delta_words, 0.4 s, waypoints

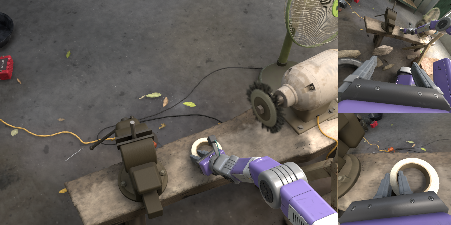R 97 1302 778, -47 65 60, 79 0 61, 23. L -47 986 56, 14 55 82, 95 -32 5, 94. Camera 1325, 0 80 60, 100 0 0

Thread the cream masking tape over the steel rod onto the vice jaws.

R left 5 up 64 near 1 ccw 1 close 22 L right 0
